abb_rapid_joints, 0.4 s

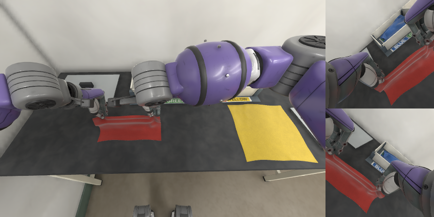R joints 111 19 -95 121 52 -91 95, 415 43 97, -14 -2 -99, 98 12 -14, 0, tips 14 43 123, 21 50 126, 2 48 124, -12 47 122. L joints 96 72 -79 137 52 -74 64, 411 214 97, -14 1 -99, -99 8 14, 0, tips 16 -39 123, 22 -50 125, 7 -47 124, -13 -47 121. Torso joints 401. Base. Head 0 54. Camera 169 0 471, 58 0 -81, 0 -100 0
T_ROB_R: MoveAbsJ [111.4,19.0,-94.6,120.5,51.8,-90.5,95.3], vmax, fine, tool0;
T_ROB_R: g_MoveTo 0.0;
T_ROB_R: Set_thumb [14.0,43.2,122.7];
T_ROB_R: Set_index [21.2,49.8,125.5];
T_ROB_R: Set_middle [2.2,48.0,123.8];
T_ROB_R: Set_ring [-12.4,46.9,121.8];
T_ROB_L: MoveAbsJ [96.4,72.4,-79.2,137.3,52.0,-74.1,64.1], vmax, fine, tool0;
T_ROB_L: g_MoveTo 0.0;
T_ROB_L: Set_thumb [16.3,-39.2,122.9];
T_ROB_L: Set_index [22.1,-49.6,125.4];
T_ROB_L: Set_middle [6.6,-46.7,124.4];
T_ROB_L: Set_ring [-12.7,-47.3,121.1];
Set_torso [401.1];
Set_base [0.0,0.0,0.0];
Set_head [0.1,54.4];

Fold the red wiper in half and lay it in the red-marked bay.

T_ROB_R: MoveAbsJ [111.0,19.3,-96.8,116.7,48.4,-86.4,93.5], vmax, fine, tool0;
T_ROB_R: Set_thumb [19.7,74.3,105.5];
T_ROB_R: Set_index [18.4,25.7,113.1];
T_ROB_R: Set_middle [4.8,40.3,119.6];
T_ROB_L: MoveAbsJ [94.8,70.1,-80.0,132.6,48.1,-71.0,63.4], vmax, fine, tool0;
T_ROB_L: Set_thumb [19.7,-72.5,104.9];
T_ROB_L: Set_index [17.8,-26.4,113.3];
T_ROB_L: Set_middle [4.8,-37.6,119.1];
